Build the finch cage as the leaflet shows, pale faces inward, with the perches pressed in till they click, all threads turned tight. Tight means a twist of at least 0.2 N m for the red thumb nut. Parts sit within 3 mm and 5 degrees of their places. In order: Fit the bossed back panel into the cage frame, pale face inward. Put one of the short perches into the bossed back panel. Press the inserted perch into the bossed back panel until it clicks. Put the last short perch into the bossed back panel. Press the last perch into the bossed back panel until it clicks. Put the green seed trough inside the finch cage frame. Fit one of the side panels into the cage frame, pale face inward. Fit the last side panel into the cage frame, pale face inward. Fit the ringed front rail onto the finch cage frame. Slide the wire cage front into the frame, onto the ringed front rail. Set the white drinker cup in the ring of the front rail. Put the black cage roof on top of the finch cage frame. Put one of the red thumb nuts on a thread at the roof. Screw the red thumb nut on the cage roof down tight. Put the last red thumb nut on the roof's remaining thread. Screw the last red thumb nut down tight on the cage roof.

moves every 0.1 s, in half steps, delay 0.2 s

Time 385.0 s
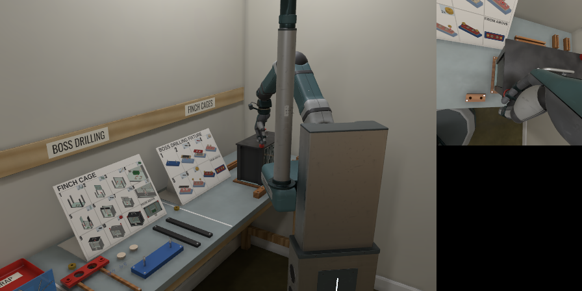C518 R553632675523580445469560574006t515536624i521557626m505558626e573533607

R510500510500378500500
R507500511500378500500
R503500513500378500500
R500500513500380500500
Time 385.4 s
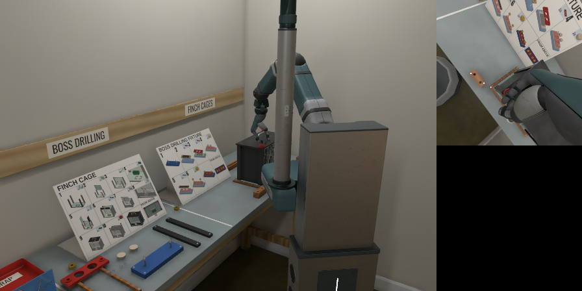C518 R557632678558580483423560523006t515536624i521557626m505558626e571533607

R497500513500380500500
R493500512500380500500
R491500511500378500500
R491498508500378500500
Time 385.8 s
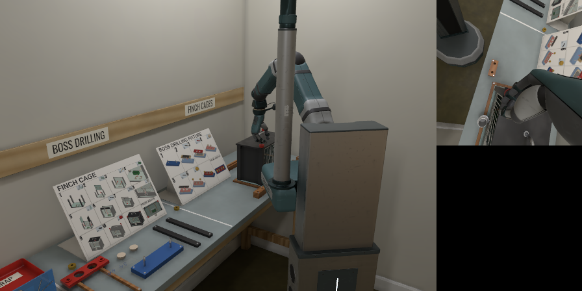C518 R556632683550580534434560455006t515536624i521557626m505558626e570532606

R491500505500386500500
R493512502500428500500
R496522502500472500500
R499518502
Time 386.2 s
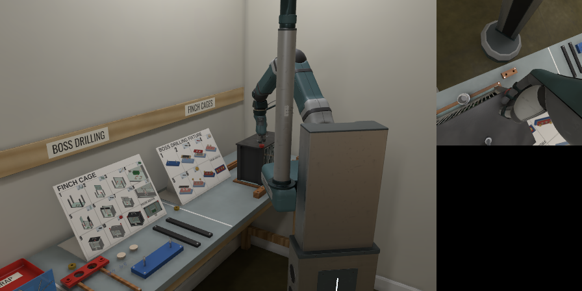C518 R553632685506580560492561421006t515536624i521557626m505558626e571530603

hold
Rm499503501
Rm499505502
R500506503500510500500
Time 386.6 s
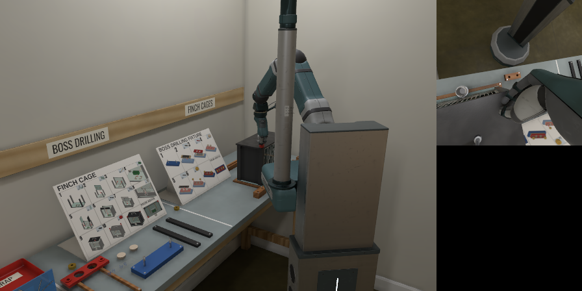C518 R552635685499580560502560420004t515536624i521557626m505554624e571530604

R504506501500552500500m499506502
R508506499500596500500m499507503
R510506498500618500500m499508503
R509508495500624500500
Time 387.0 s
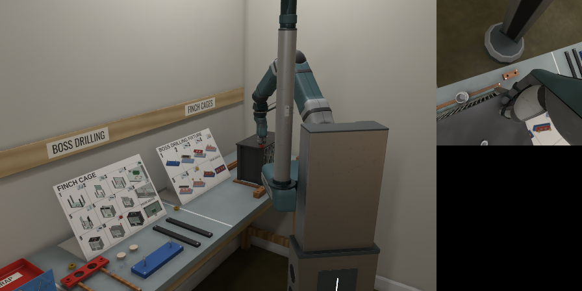C518 R553635685513580559483560422004t515536624i521557626m504554624e571531604

R508508494502626501500m500507503
R506510492502624501500m500508503
R505510491500624500500
R503512490500624500500
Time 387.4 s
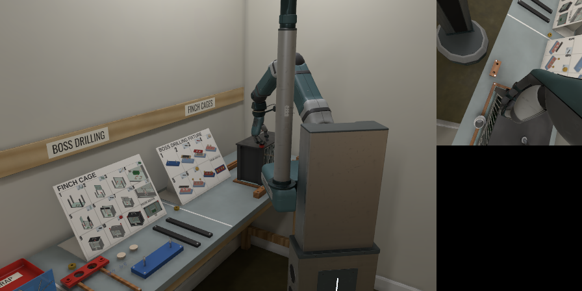C518 R556634682554580528429560464005t515536624i521557626m504556625e570533606

R502512491500624500500m499508503
R499512492499626502500m499509503
R496512492497626500500
R495512493497616500500m499510504
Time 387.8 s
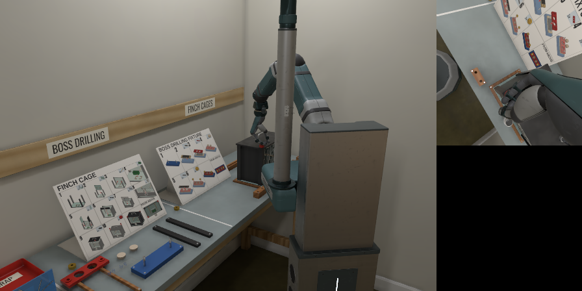C518 R556635677555580477427560533005t515536624i521557626m504555624e571534608

R499512494497576500500m499511504
R504512495497532500500
Rm499511504
Rm499511504
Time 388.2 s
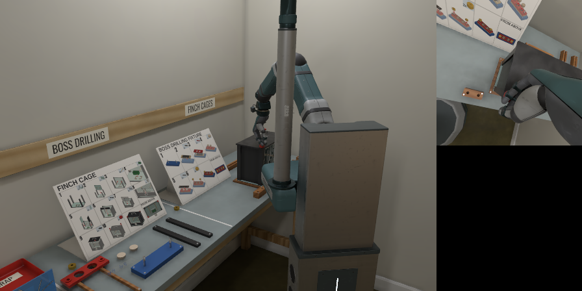C518 R553635675529581449461559571005t515536624i521557626m504555625e572534608

R505510497t500494500i500506500m499518503
R505496497t500482500i500518500m499532501
R504480498498502499500t500482500i500518500m499534501
R500472503509496502500m499534500
R495476503522488505500m500522499
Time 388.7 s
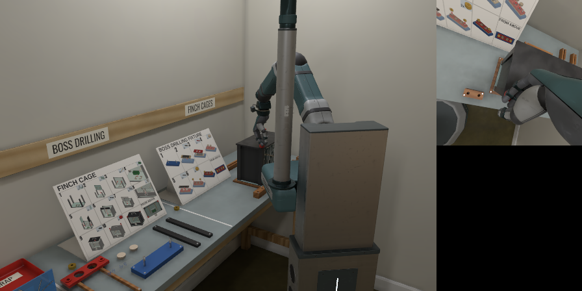C518 R554634675528581448462559571017t515530625i521564626m504561624e573533607

R491486505545478508500
R489498507566468511500m501493501
R491506505570466509500m500484501
R491510505564472504500m500483501
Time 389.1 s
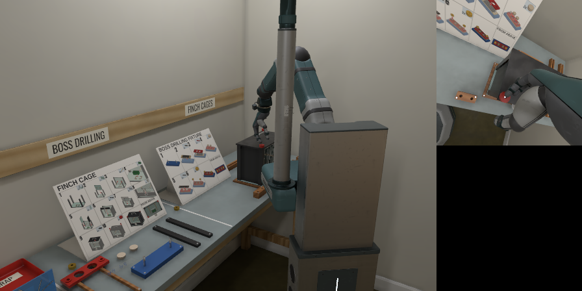C518 R553630676529589466453545576053t515518624i521576626m504595624e574526600

R492522504541482503500
R496534502520492501500
R499538502
R499534502
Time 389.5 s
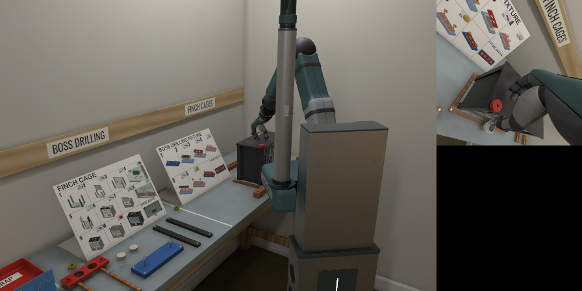C518 R551632679528595512437509577045t515517624i521576626m504578626e576519590

R500520500
hold
hold
Ri501501500
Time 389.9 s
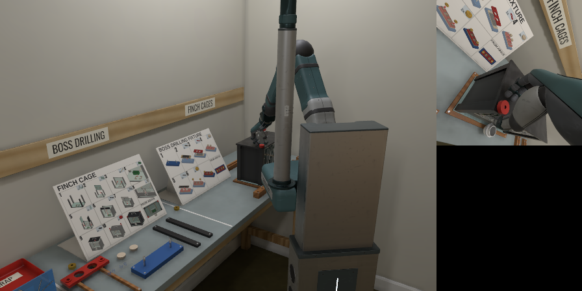C518 R551638680527595515436506576044t515517624i521575625m504577626e575521594

R503506500500502500500
R503504500505506507500
R504502498511512512500
Ri501502501
R503500500503504503500
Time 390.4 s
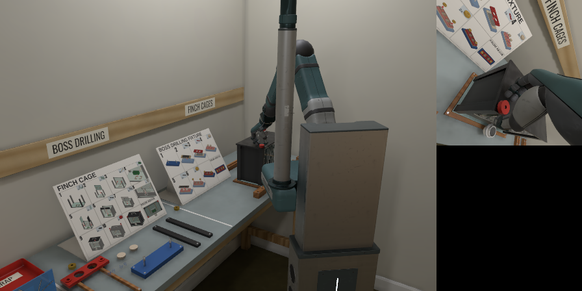C518 R550638680525595517437503578043t515517624i521575625m504577626e575521593

hold
R500500500500500500500
Rt500506500i499493500m500493500
Rt500512500i499486500m500487500
Rt500512500i499486500m500487500
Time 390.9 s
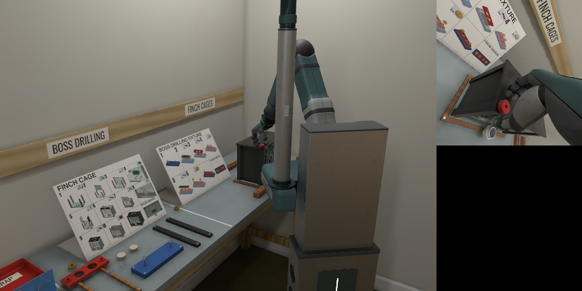C518 R551639679522596520440497580044t515517624i522577626m504577626e575521593

Rt500511500i500492499
Rt500499500i500494499m500494500
Rt502515495i500487496m500495498
Rt503530488i499478492m501491495
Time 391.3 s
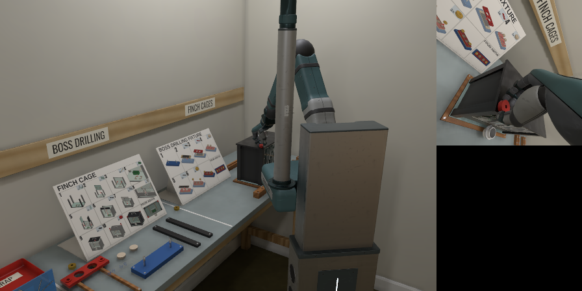C518 R551638679522596520440497580021t515527625i521564626m504563626e575521593

Rt503528489i499481492
Ri499480493
Rt502526491i499481493m500492497
Rt503529489i498479492m500491497
Rt503532487i498478491m500490496
Rt503530489i499479492m501491496
R502500501499502502500t502522493i499484494m501494497
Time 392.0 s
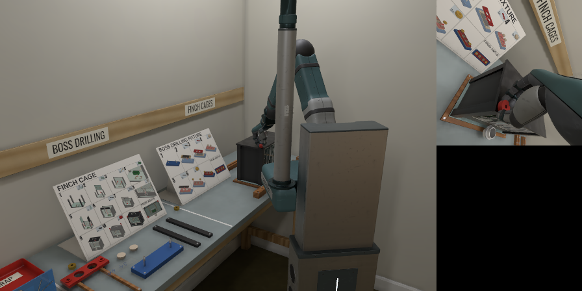C518 R551639679522596520440497580018t515529624i521562626m504561625e575521593

R502500501493516512500t502523492i498483494m501493497
R502500504488532524500t502525492
R506498505486540530500t502519494i499486495m500494497
R506500505486544530500i499488496m500494498
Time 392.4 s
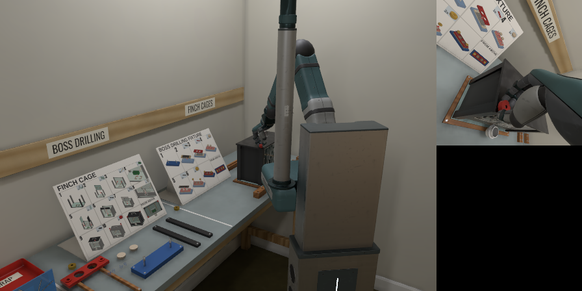C518 R551638679518597515447497585018t515529624i522561626m504562625e575521593

R506500505489544532500i498487496
R507500504492544532500i498488496
R509500502494542532500t505521494i499486495
R509500502496536527500t505523492i499485494m500492497
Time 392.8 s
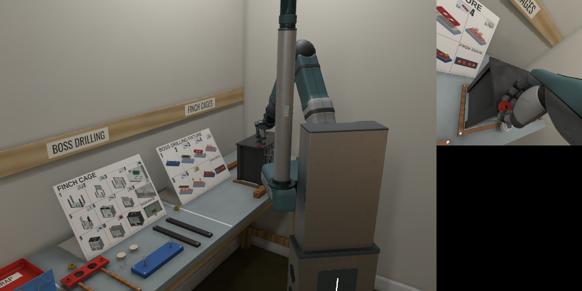C518 R551638680498600503477496597018t513529624i521561626m504562625e576521594

R506500502497522516500t506526491i499483493m500491497
R504500501499508507500
Rt505527490i498483493
R503500500500500500500t505527490
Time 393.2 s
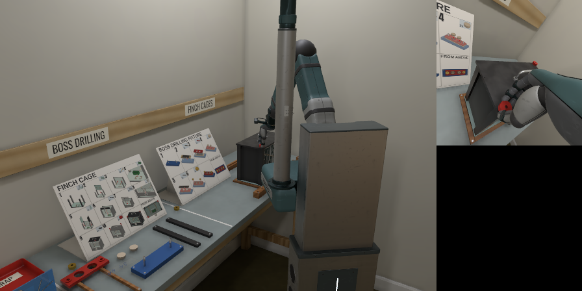C518 R551639680483598502499497600017t514529624i522560626m504562625e577521594

Rt504521493i499487495m500494497
Rt501507498i500495498m500498499
Rt500499500i501501500m500501500
Rt500497500i500503500m500503501
Rt500495500i500504500m500505500
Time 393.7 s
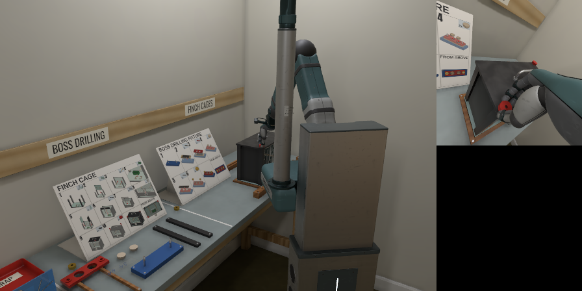C518 R551639680483598503499497600018t515528624i522561626m504562624e577521594

R500500500t500491500i499512499m500510500
Rt500493500i499511499m500508500
Rt500498500i499506499
Ri500501500
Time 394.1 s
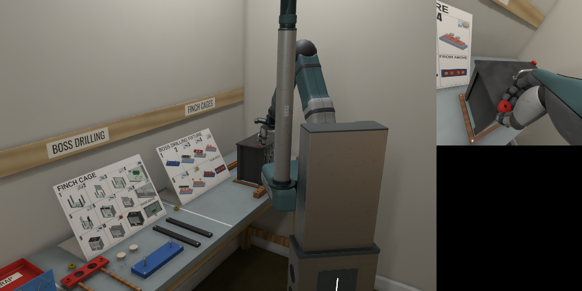C518 R552639680483598503499497600030t515523624i522567626m504568625e577521594

hold
hold
R497498500505484488500
R494498498509468476500
R494500498510458469500
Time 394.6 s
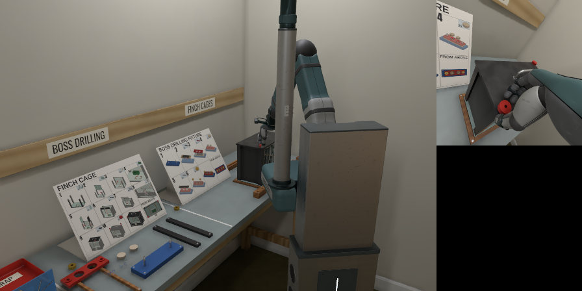C518 R551639680483599503498497600037t515520624i521573625m504573625e577521594

R493500496511452465500
R493500496512450463500
R495502496512452463500
R495502496511458468500
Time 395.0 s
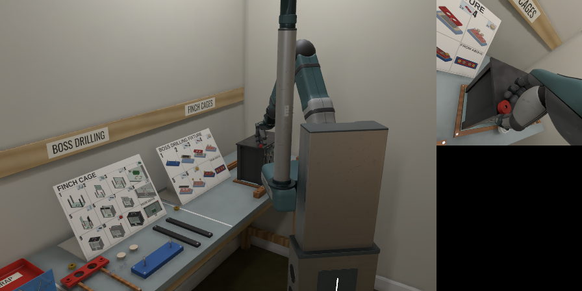C518 R551638680505599509465494594037t515520624i521573625m504573625e576521594

R495500496510468475500
R497500497506482487500
hold
hold
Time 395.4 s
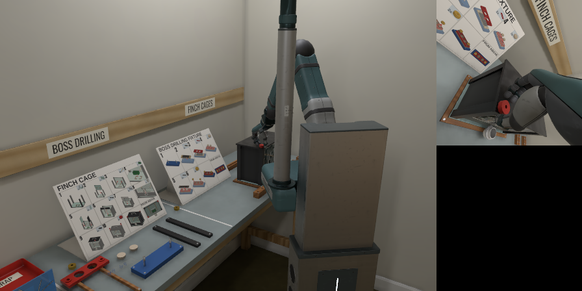C518 R551639679522595521440497580037t515520624i521573625m504573625e575521593

hold
Rt500512500i500489500m500488500
hold
Rt500511500i500489500m500489500
Rt501509497i499495498m501499498
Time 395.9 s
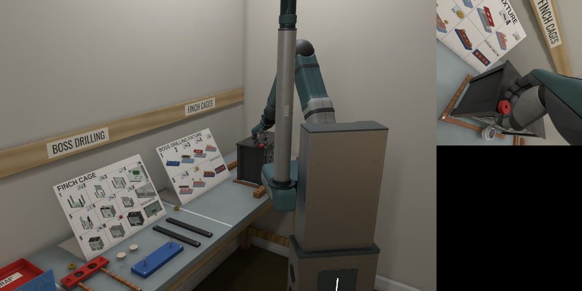C518 R551639679523595521439497579033t515523624i522571625m504570625e575521593

Rt503525490i499486494m501495496
Rt505539481i499478490m501490494
Rt505539481i499477490m500488495
Rt505538480i498476489m500488494
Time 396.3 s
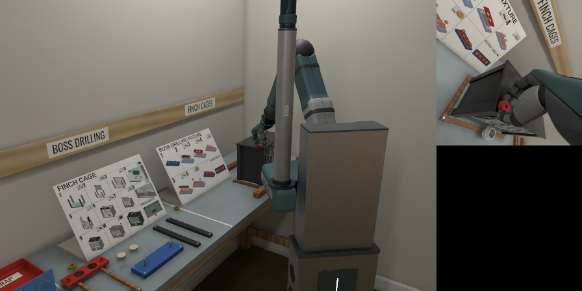C518 R551639679523595521439497579018t515530624i522563625m504563624e575521593

Rt505540479i496474488m501485494
Ri494478490
Rt505538481i492481492m501486495
R502498504496506505500t506535483i497481492m501486494
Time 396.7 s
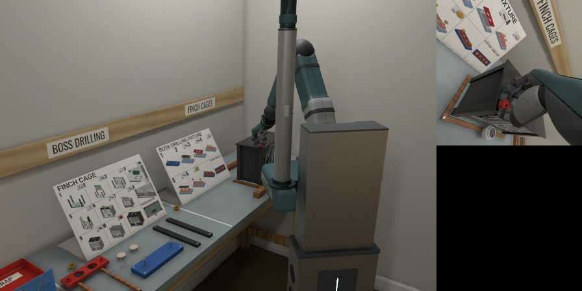C518 R551639679522595521439497580014t515532623i526559623m504563624e575521593

R508498509493520515500t506533485i500481493m501487494
R508498509489532522500t505531487i497485494
R508498509487536525500t504529488i498485494m501488495
R509498508488538527500t504527489i498486495m501489496
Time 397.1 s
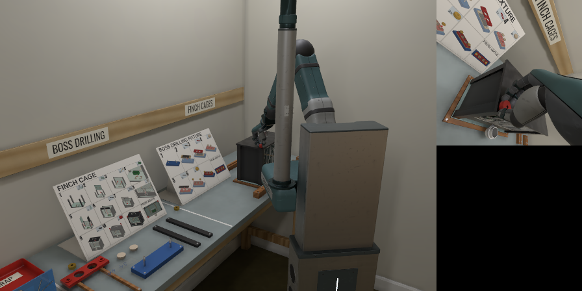C518 R550639679519597517444497583016t515531624i522560624m504564625e575521593

R509498508490540528500i498487495
R511498506491540529500t505527490
R511500506494540529500
R512500505494540529500
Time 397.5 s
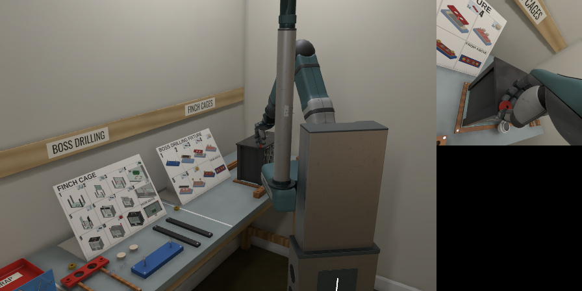C518 R550639679504600505469496595016t514531624i522560625m504564625e576521594

R510500503495536527500i499488495
R510500503498526519500
R509500502500514510500t509528489
hold
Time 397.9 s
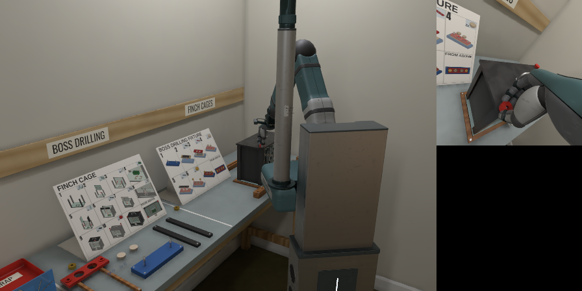C518 R550638680485599503496497600017t511530624i522560624m504564625e577521594

Rt510529489
R505500504t510530488i497487495
Rt505516496i498493498m500494498
Rt499500500i501500500m500499500
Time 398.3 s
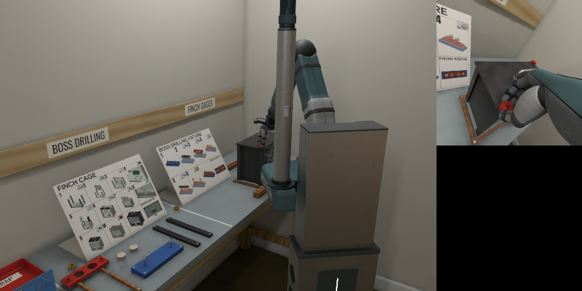C518 R551639680481598503501497600016t511530624i523560624m504564625e577521594

Rt500498500i501502500m500502500
Rt500497500i500504500m500504500
Rt502492499i500510500m500510500
Rt503492500i499511500m500507500
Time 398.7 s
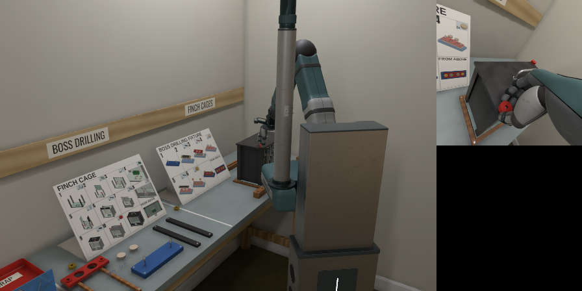C518 R551638680481598503502497600021t511527624i524562625m504565625e577521594

Rt503495500i498508500
Ri498503500
Rt501501500
hold
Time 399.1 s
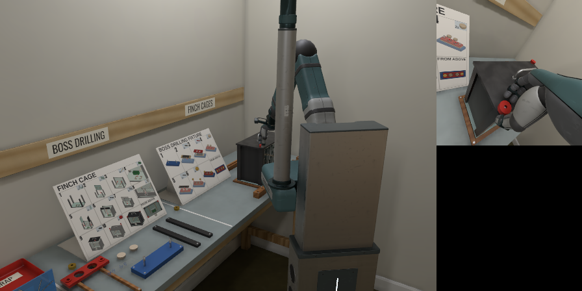C518 R551639680480598503502497600038t514520624i522573625m504573625e578521594

hold
R498500499503484487500
R496498499508468475500t501500500
R494498498510456466500
R493500496512452463500
R493500496512450463500
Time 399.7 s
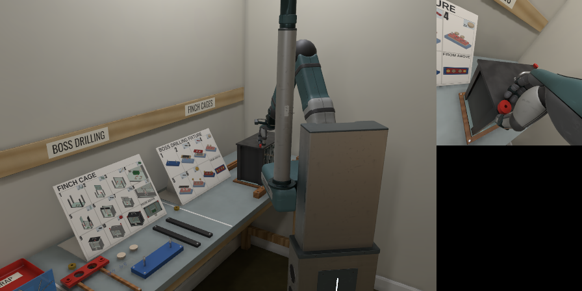C518 R551639680488599504490495599037t515521624i521573625m504573625e577521594

R494502495512450463500
R495502496510456466500
R495500496508466475500
R497500497506482487500
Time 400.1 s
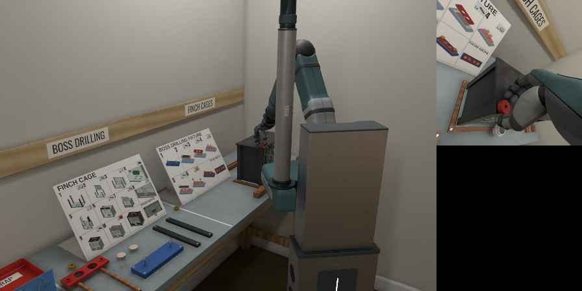C518 R551639680513598513454494589037t515521624i521573625m504573625e576521593

hold
R500500500
hold
Rt500505500i500496500m500495500
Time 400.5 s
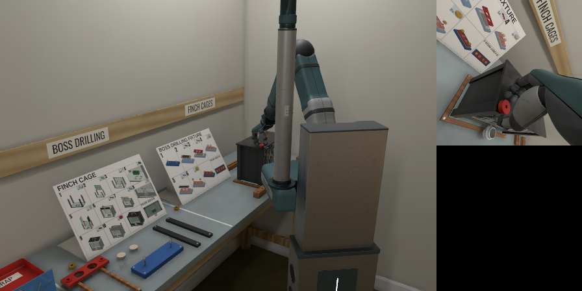C518 R551639679522596520440497580037t515521624i521573625m504573625e575521593

Rt500511500i500489500m500489500
Rt500511500m500489500
Rt500502500i500498500m500501500
Rt501510497i500497499m500500499
Rt503527489i499486494m500494496
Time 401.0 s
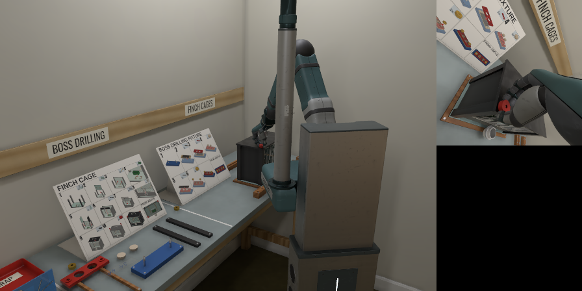C518 R551639679522596520441497580021t515528625i521564625m504563625e575521593

Rt505540480i499476489m501487494
Ri499476489
Rt505539480i498473488m501487495
hold
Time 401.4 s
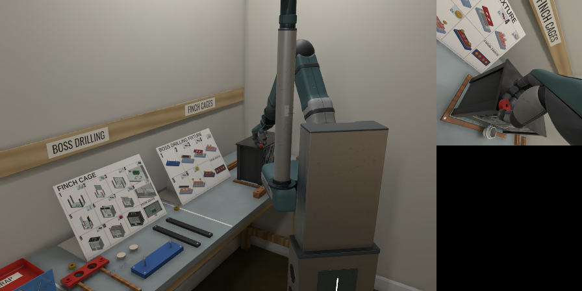C518 R551639679522596520441497580017t515531623i523564624m504563623e575521593

Rt506539480
hold
hold
R500498503495512509500t506538481i498475490
R502498504489526520500
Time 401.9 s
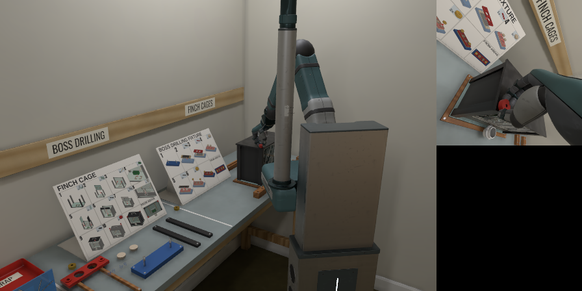C518 R551639679522596520441497580017t514531624i521563624m505562624e575521593

R503498505487534525500t507537482i499476490m500489496
R505498507487538525500t508536483i498477490
R506498505488538527500t509535484i496480491
R505498504491538526500t509533485i494482492m500490496
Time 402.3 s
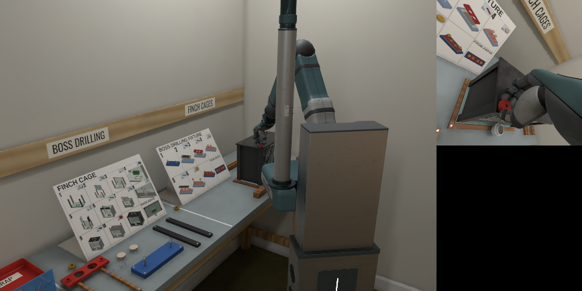C518 R551639679511599510457496590016t512531623i527561624m505563624e576521593

R508500506493540528500t507532486i499483493
R512500505494540529500t507531486
R512500505497536526500i499484493
R510500503496530523500
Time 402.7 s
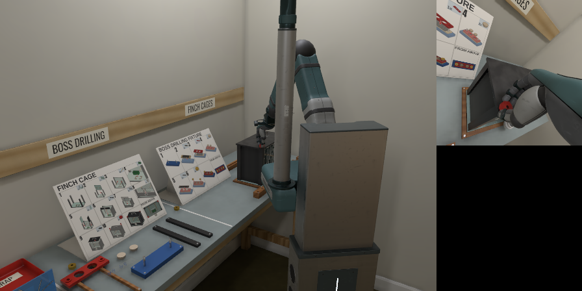C518 R550639679493600502483496599016t514531624i521561624m504564624e576521594

R510500503499520514500
Rt509532486m500488496
hold
Rt509533485i499483493
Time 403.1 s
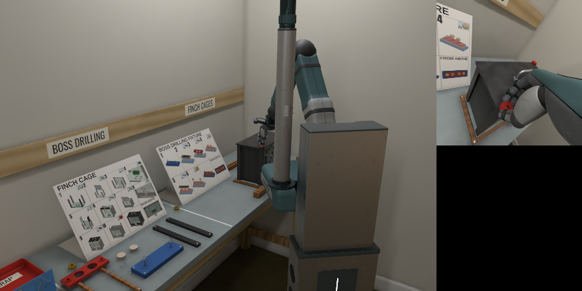C518 R551638680481598503501497600017t513531623i521560624m505564624e577521594

Rt507526490i499487495m500491497
Rt502509497i499496498m500497499
Rt500499500i499501500m500501500
R506500502t500497500i499503500m500503500
Rt500496500i500505500m500505500
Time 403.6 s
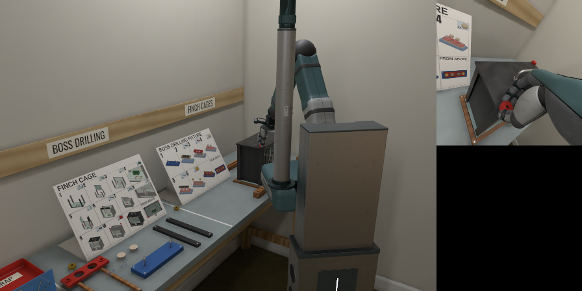C518 R551639680481598503501497600018t513529624i522561624m504564624e577521594

R503500500t501492500i500510501m500508501
Rt501492500i500511501m500505501
Rt501496501i500505501
hold
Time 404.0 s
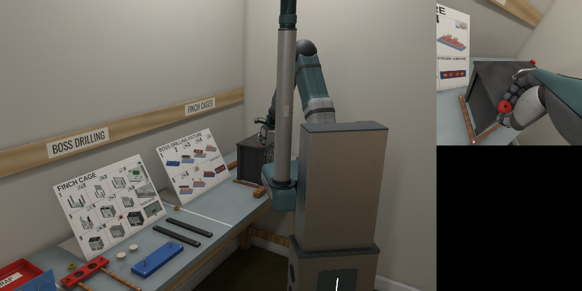C518 R551638680481598503502497600033t514523624i521570625m504571625e578521594

Rt501501500
Rt501501500
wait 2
R497500500503486490500
R496500499508470478500
R494500498511460471500
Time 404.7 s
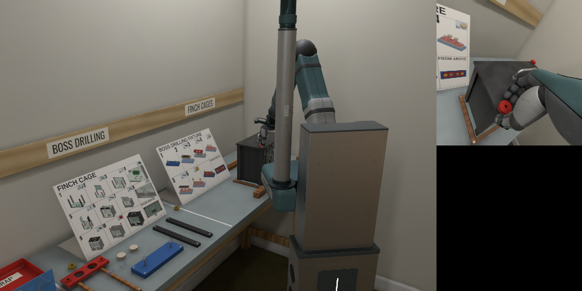C518 R551639680481598503502497600036t515521624i521572626m504572625e577521594

R494500498515454466500
R495502496515452463500
R494502495514454465500
R495502496511462471500
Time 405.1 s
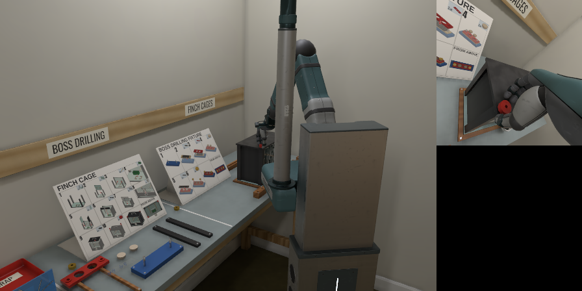C518 R551639680499600509474492596036t515521624i521572626m504572625e577521594

R495502496509472476500
R497502497506484487500
hold
hold
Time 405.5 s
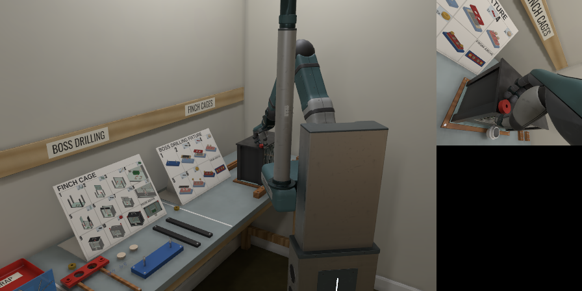C518 R551639680517597520446493584036t515521624i521572626m504572625e575521593

R500500500500500500500
hold
Rt500512500i500487500m500489500
hold
Rt500506500i500496499m500495500
Rt501510497i500494497m500500499
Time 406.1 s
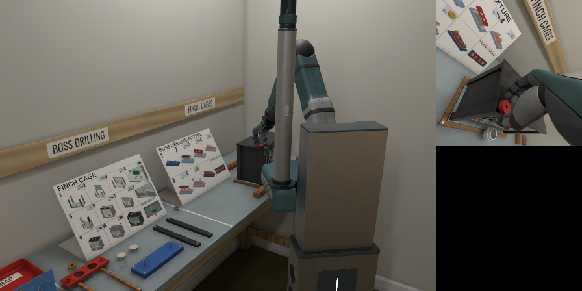C518 R551639680519596521444493582032t515523625i521570626m504570625e575521593

Rt503524491i499486494m500496497
Rt504536483i499477490m500490495
Rt505540480i499474488m501489495
Rt506540479i498471487m501487495
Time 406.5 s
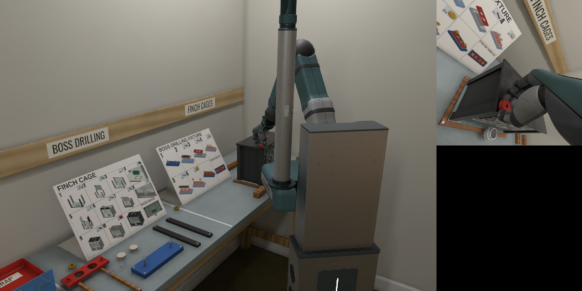C518 R551639679519596521444493583018t515530624i521564625m504563624e575521593

Rt506540479
Rt507540479
Rt506538481i498472488
R499502502497506503500t505535483i497476490m500490496
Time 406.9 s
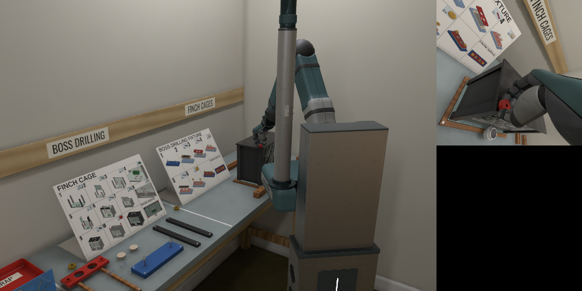C518 R551639679519596521444493583016t515531624i523563625m504562624e575521593

R500500503493514512500t504533485i498477491m500491496
R505500504490524518500t505531487i500479492
R505500504491528521500t505529488m501492497
R505500504491528521500t506528489i497481493
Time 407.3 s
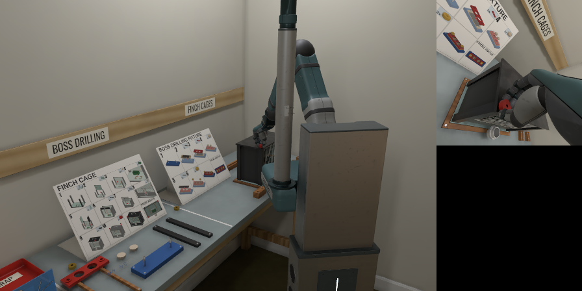C518 R551639679515597517450492586017t513531624i522563625m504562624e575521593

R503500505492526519500t507527489m500493497
R503500503494518513500t508526490i497483493
R503500503496510507500
Rt511527489
